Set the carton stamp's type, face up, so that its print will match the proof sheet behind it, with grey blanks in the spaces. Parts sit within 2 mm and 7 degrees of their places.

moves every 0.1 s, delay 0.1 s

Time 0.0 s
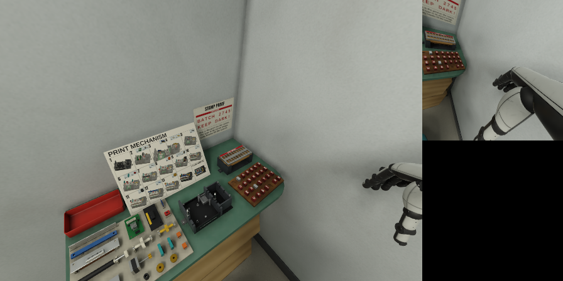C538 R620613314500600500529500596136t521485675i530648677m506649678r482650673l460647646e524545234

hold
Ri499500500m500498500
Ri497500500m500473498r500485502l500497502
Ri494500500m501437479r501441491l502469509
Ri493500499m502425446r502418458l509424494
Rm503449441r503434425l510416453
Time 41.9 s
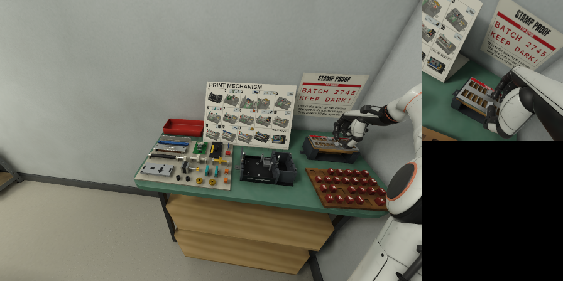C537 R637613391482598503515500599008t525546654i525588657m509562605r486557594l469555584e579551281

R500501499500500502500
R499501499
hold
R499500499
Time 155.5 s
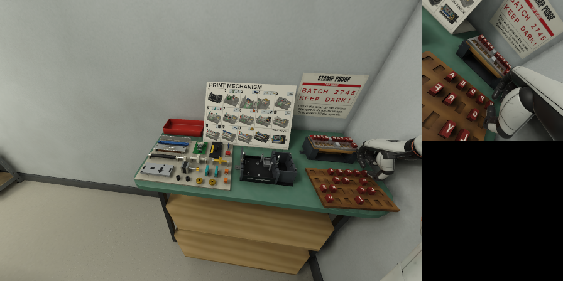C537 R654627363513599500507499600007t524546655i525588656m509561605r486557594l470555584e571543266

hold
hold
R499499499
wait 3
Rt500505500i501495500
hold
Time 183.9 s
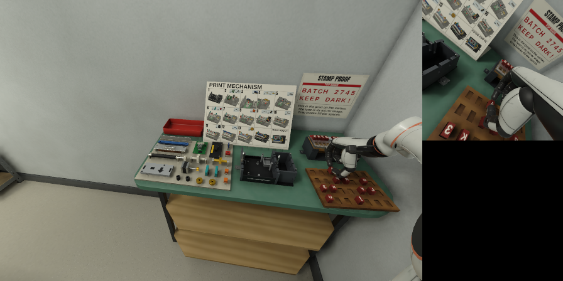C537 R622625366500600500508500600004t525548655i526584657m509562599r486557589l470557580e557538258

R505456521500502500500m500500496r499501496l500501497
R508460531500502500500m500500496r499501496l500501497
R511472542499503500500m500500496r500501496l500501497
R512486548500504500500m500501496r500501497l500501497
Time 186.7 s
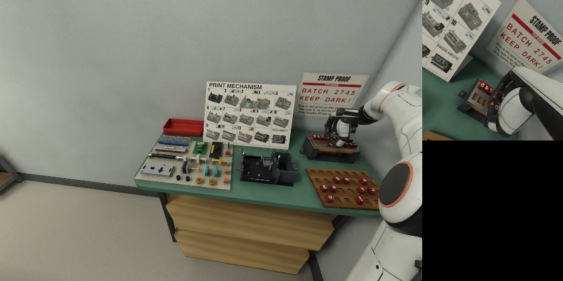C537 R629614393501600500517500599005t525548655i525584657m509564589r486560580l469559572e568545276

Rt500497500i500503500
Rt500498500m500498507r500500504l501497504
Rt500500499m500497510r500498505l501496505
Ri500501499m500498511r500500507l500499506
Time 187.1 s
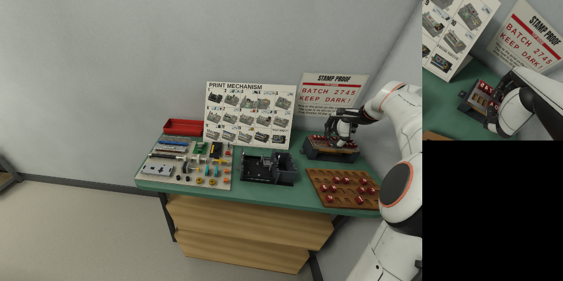C537 R629613393501600500517500599008t525545655i525587657m509563593r486560582l469557575e568545276

R499497497m499500508r500499506l500499504
R499490492500499500500m499501506r500500505
R500488482m500500503l501500502
R500495465500498500500m500500502r500500503l501500502
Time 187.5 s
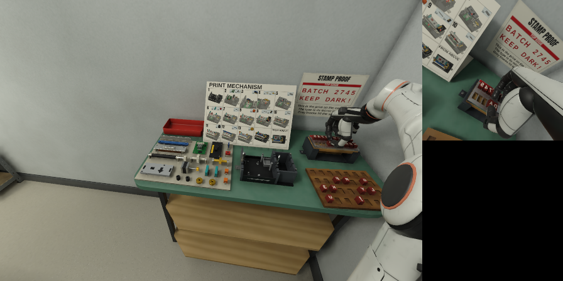C537 R629611390501600500516500599008t525546654i525588656m509562604r486558590l469555580e567544275

R500506452500497501500l501500502
R500514448500496501500r500499502l501500503
R500520450499496501500r500499502
R500524452499497501500
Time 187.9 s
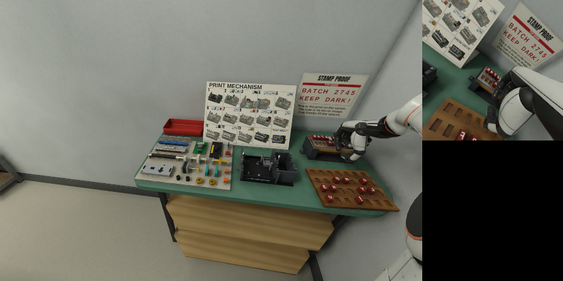C537 R629615371501600501512499599008t525546654i525588656m509561605r486558593l470556583e561539263

R500524458499497501500l500500501
R500521469
R500515483498499500500
R500507493
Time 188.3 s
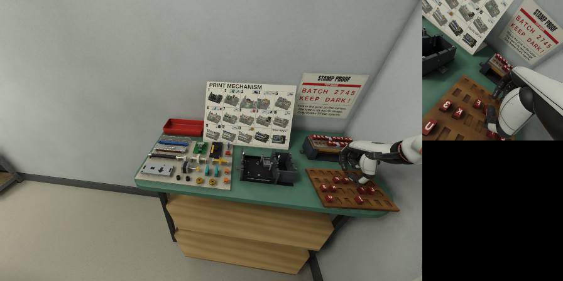C537 R629624355500600501508499600008t525546654i525588656m509561605r486557594l469556585e556537255

R500502498
hold
hold
hold
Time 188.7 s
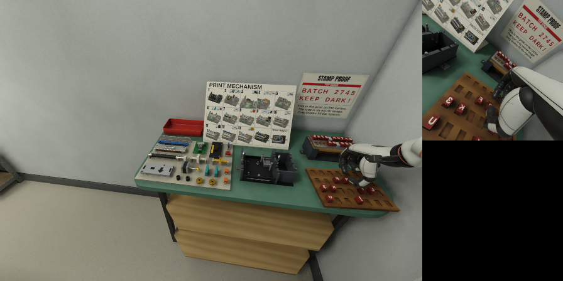C537 R629626354500600500508500600008t525546654i525588656m509561605r486557594l469556585e557537255

R500503499
R500506498
R500506498
R500505499
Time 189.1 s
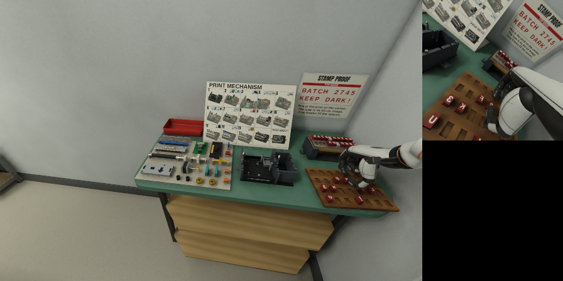C537 R629627354500600500508500600008t525546654i525588656m509561605r486557594l469556585e557537255

hold
hold
hold
Rt500505500i500495500
hold
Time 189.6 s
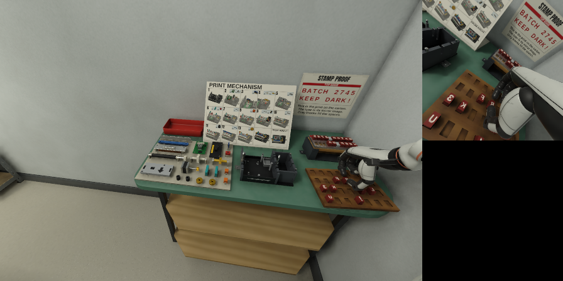C537 R629629354500600500508500600007t525546654i525588656m509561605r486557594l469556585e557538256

Ri500495500
Rt500499499i500499499
Rt500501499i500497498m500500498r500500498l501500498
Rt500503498i501496497m500500495r500500496l501501496
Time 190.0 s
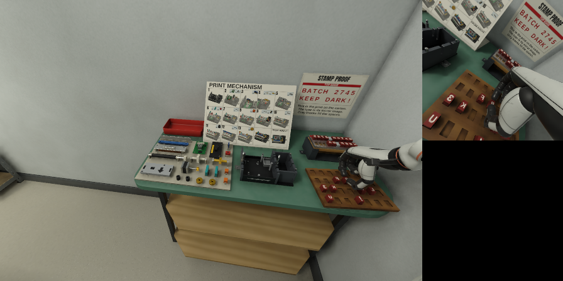C537 R629628354500600500508500600004t524548654i525585656m509561604r486557593l470556584e557537256

R500495500i501496498r500500496
R499487501t501504498m500500495r500500496l501501496
R499474506m500500496r500500496l501501497
R498462513m500500496r500501496l501501497
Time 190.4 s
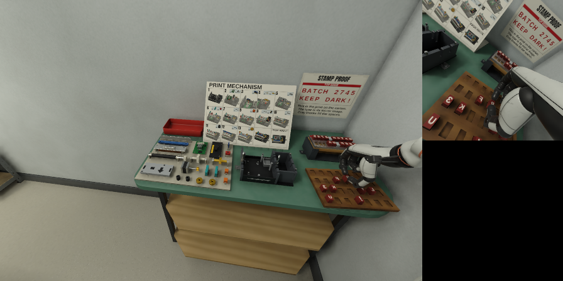C537 R629625355500600500508500600004t525548654i526585656m509562598r486557588l470557579e557537255

R497457523500501500500m500500496r500501496l500501497
R495459534500502500500m500500496r500501496l500501497
R495466541500502500500m500500496r500501496l500501497
R494472547500502500500m500501496r499501496l500501497
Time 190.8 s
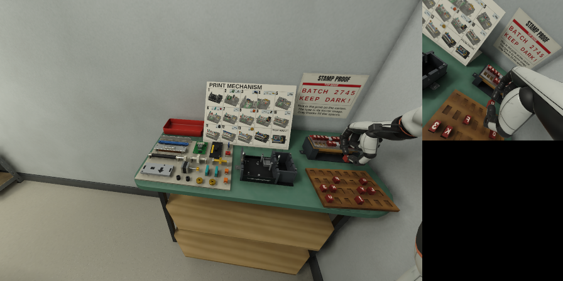C537 R628606369500600499510501599004t525548654i526585656m509562592r486559582l470558575e559539261

R493483551500503500500
R493495552501503500500i500496499m500502498r499502498
R495508543501503500500
R497519526
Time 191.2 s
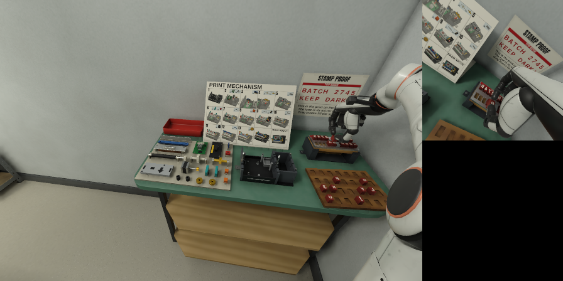C537 R626602388500600498514502599005t525548654i525585657m509564589r485560580l469559573e565542271

R498521512
R499517503
R500510499
R500504498
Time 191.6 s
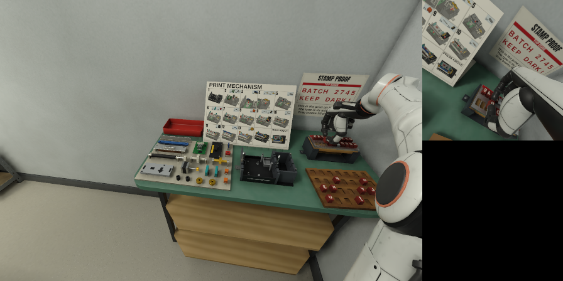C537 R625610393500600498515502599005t525548654i525585657m509564589r485560580l469559573e567545277

hold
hold
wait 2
R500500499
R501502498501499500500
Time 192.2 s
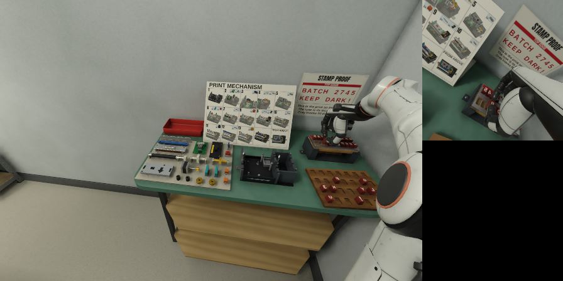C537 R625611393500600499515501599005t525548654i525585657m509564589r485560580l469559573e566544276

R501503498501498500500
R501503498500499500500
R500504499
R499504499
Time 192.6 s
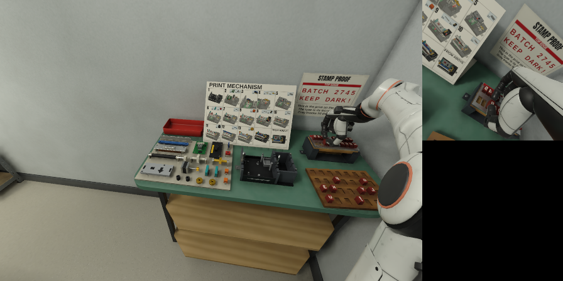C537 R626612393500600499514501599005t525548654i525585657m509564589r485560580l469559573e567544276

R499503499
hold
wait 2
Rt500502499i501498499
Rt500501500i500499500
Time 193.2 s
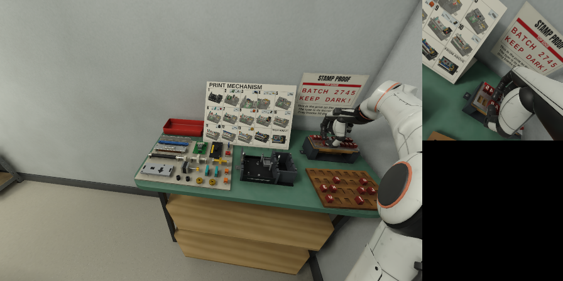C537 R625614393500600499514501599005t525548654i525585657m509564589r485560580l469559573e567544276

R500498499t500499500i500501500
Rt500498500i499502500
hold
Ri500502500m500498507r500500504l501497504
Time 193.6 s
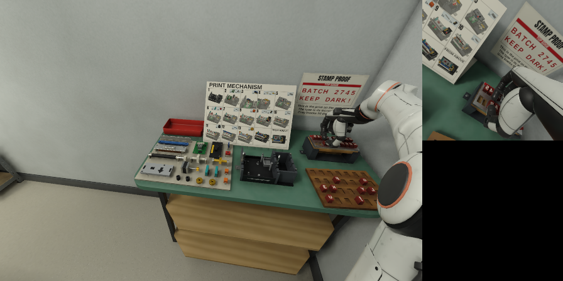C537 R625613393500600499514501599006t525547654i525586657m509564589r485560580l469559573e567544276

R499496496m500499508r500498505l501496505
R497489491m500500508r500497510l501498508
R494488480500499500500m500500508r500498507l501499506
R490493464m500499507r500501505l501500505
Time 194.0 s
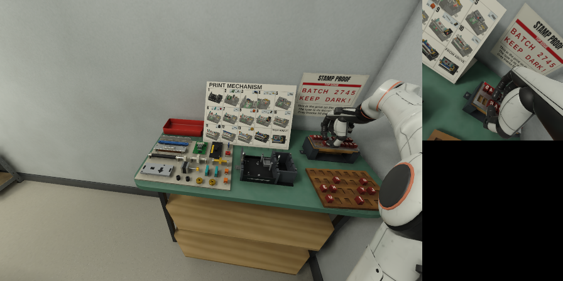C537 R625612391500600499514501599008t525546654i525588657m509563597r486558586l469556579e566544274

R488502453500498500500m500499505r500500503
R486508449500498500500m500500503r500500503l500500502
R486514449499498500500r500499502
R486517449499498501500
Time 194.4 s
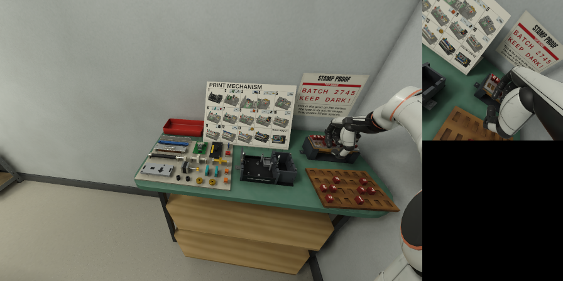C537 R620612374501600501511499599007t525546654i525588657m509561604r486558593l470555584e557538260

R487519451499498501500
R488521453
R490520462498498501500
R493517473
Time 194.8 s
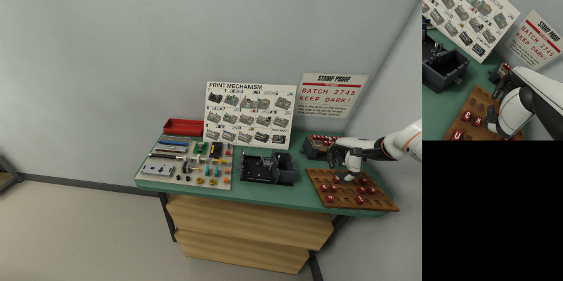C537 R614620353501600502509498600007t525546654i525588657m509562605r486557594l469555584e546536246

R496511485
R498504494
hold
R500500500
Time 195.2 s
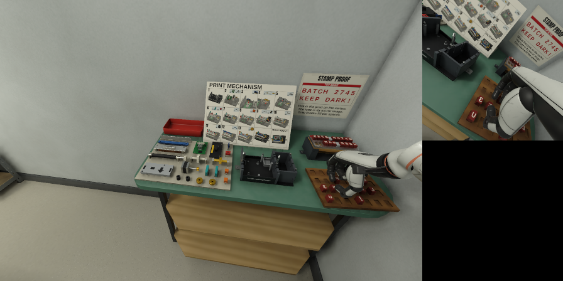C537 R611625345500600501508499600007t525546654i525588657m509562605r486557594l469555584e542536242

hold
R500500500500500500500
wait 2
R500503500
R500506500
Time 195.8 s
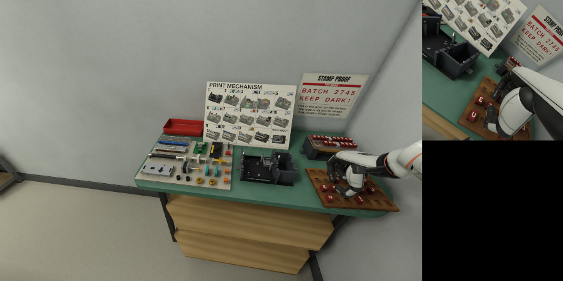C537 R611626345500600500508500600007t525546654i525588657m509562605r486557594l469555584e543536243

R500507500
R500506500
hold
hold
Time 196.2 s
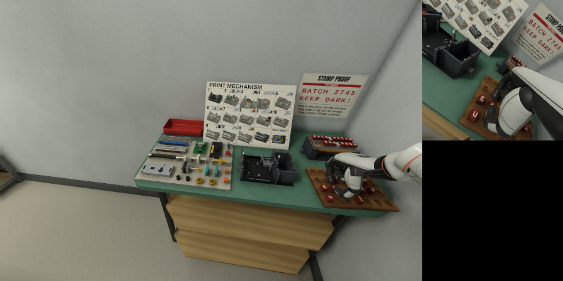C537 R612628345500600500508500600007t525546654i525588657m509562605r486557594l469555584e543536243

hold
Rt499504500i500494499
hold
Rt500504500i501495500
Rt500500499i500499499
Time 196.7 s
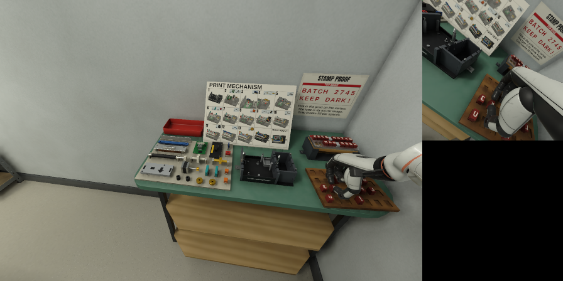C537 R612629345500600500508500600004t524548655i525585657m509562605r486557594l469555584e543536243

Rt501502498i501497498m500500497r500500498l501501498
Rt501504498i501496498m500499495r500500496l501501496
R500496500r500500496
R500487501i500496498m500500495r500500496l501501496
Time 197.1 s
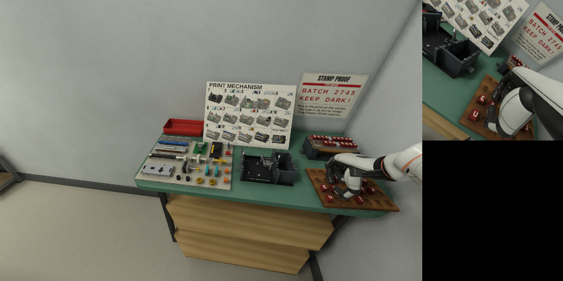C537 R612629345500600500508500600004t525548654i526584657m509562602r486557591l470556582e543536243

R501475505t500505498i500495498m500500495r500500496l501501497
R502464512500501500500m500500496r500501496l501501497
R504458522m500500496r500501496l500501497
R506459532500501500500m500500496r500501496l500501497
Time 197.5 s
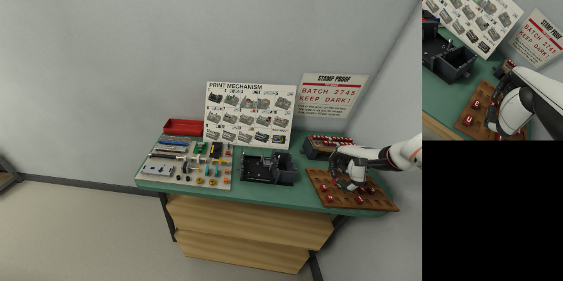C537 R612616349500600500508500600003t524548655i525584657m509561596r486558586l470557577e544536244

R507466539500502500500m500500496r500501496l500501497
R508472545500502500500m500501497l500501497
R509480548m500502498r499501498
R509487551501502500500
